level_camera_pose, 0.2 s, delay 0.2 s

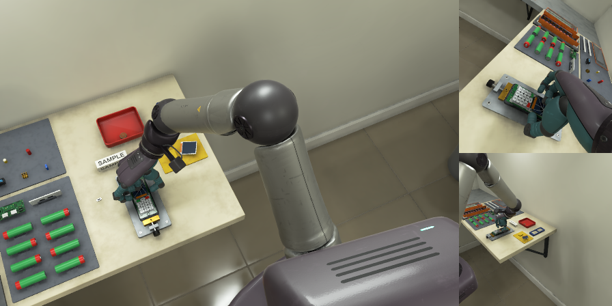R -177 1062 487, 9 98 -16, -91 1 -42, 27, tips 16 18 106, 16 76 108, 6 43 74, -10 40 65, -21 39 59. Base. Camera 1089, 3 87 50, 100 -3 0
R456766372509598484409501458027t500500500i500500500m500500500r500500500l500500500 B500500500

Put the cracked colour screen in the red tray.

R452762379506599486409500458026t500501500i500499499l500500501
